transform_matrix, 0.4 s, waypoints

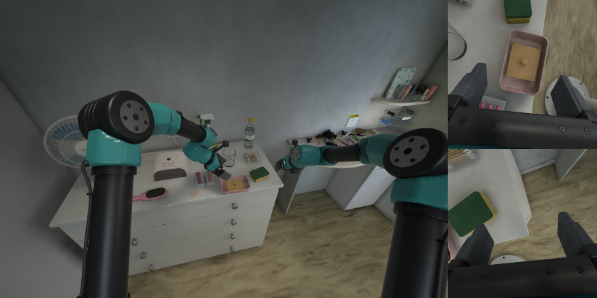R 745 -202 102, 50 15 -85, 23 -97 -3, 94. L 654 107 131, 25 -62 -74, -93 -37 -1, 94. Camera 56 14 715, 78 12 -61, 16 -99 0
right matrix: 0.831 0.234 0.504 0.745 0.181 -0.972 0.152 -0.202 0.526 -0.035 -0.850 0.102; gripper: 0.094
left matrix: 0.271 -0.929 0.251 0.654 -0.693 -0.369 -0.619 0.107 0.668 -0.006 -0.744 0.131; gripper: 0.094

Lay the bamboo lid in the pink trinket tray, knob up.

done
